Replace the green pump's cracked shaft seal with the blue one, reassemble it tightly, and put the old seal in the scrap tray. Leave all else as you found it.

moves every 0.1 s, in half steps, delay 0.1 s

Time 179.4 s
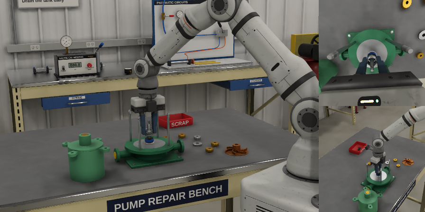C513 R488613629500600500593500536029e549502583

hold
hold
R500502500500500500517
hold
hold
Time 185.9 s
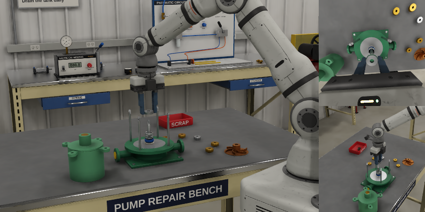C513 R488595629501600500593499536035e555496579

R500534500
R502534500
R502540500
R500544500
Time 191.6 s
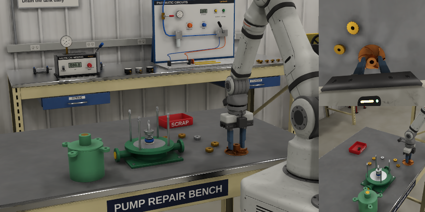C513 R567630639500600500593500536028e584492594

hold
hold
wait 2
R498476500
R494450498
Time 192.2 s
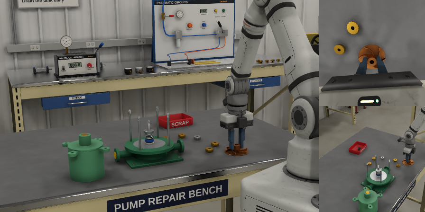C513 R567630639500600500593500536028e585492593

R476422497
R454406496
R430402495
R416408491
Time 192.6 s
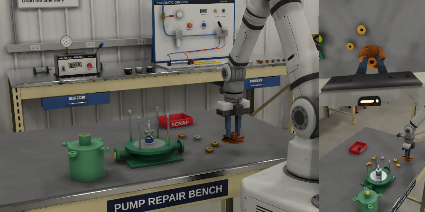C513 R562616638500600500593500536028e586486584

R408414490
R406416490
R402420490
R396426490
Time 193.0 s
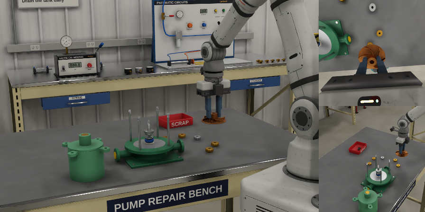C513 R544598636501600500593499536028e583483574

R390440490
R383452489
R379466489
R377478487
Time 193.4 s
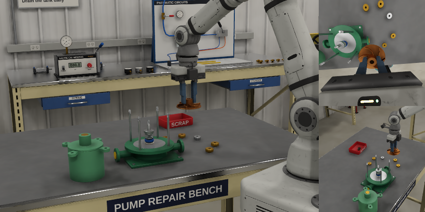C513 R521585633501600500593499536028e576484572

R375494487
R381508489
R414534491
R450556494
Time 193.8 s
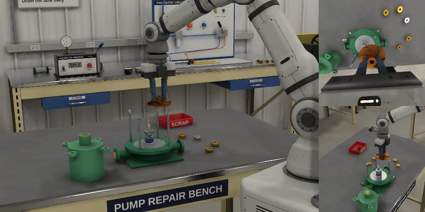C513 R492583630501600500593499536028e559493577

R482560499
R496550500
R502540500
R502534500
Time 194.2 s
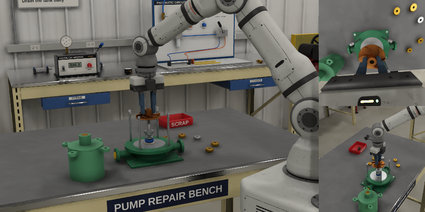C513 R488595629500600500593500536028e554497579

R502536500
R502538500
R500530500
R500520500
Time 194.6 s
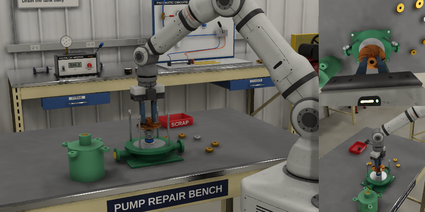C513 R488602629500600500593500536028e553498581

R500508500
hold
hold
R500498500
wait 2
